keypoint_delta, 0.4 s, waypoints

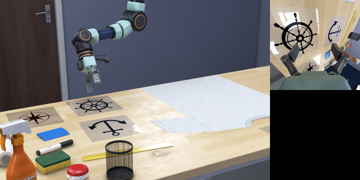R -184 558 1735, 25 81 -54, 37 -59 -72, 96. Base. Camera 1503, -1 31 95, 100 2 0

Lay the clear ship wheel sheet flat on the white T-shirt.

R492518503501499502496500499 B500500500
